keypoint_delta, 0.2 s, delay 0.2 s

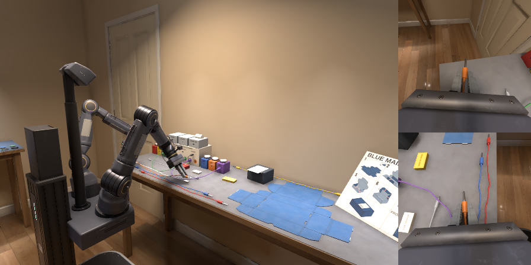R -82 505 1250, 56 78 -28, -48 3 -88, 12. L -525 465 1607, -42 70 58, 81 0 58, 12. Base. Camera 560, 0 20 98, 100 -1 0

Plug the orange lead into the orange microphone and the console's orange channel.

R523486499500502532520503550 L557467455538499511552498536 B500500500
